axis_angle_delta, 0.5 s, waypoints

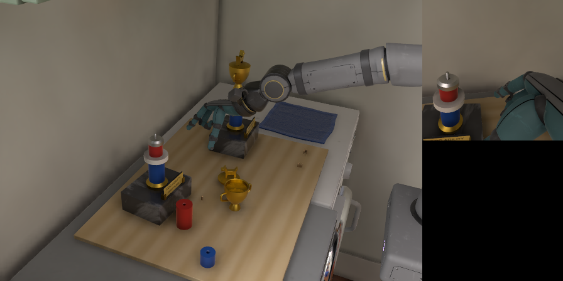R 619 150 202, 34 47 -82, 81 -59 0, 60, tips 13 -10 103, 13 88 104, 5 37 62. Base. Camera 281 936 702, 31 -80 -52, -92 -39 4

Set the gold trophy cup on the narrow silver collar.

position: -9.1 -1.6 -8.9; rotation: -0.09 0.07 -0.99 13.4; gripper: 6.0; thumb: 0.0 -0.1 0.0; index: 0.0 0.1 0.0; middle: 0.0 0.0 0.0
base: 0.0 0.0 0.0
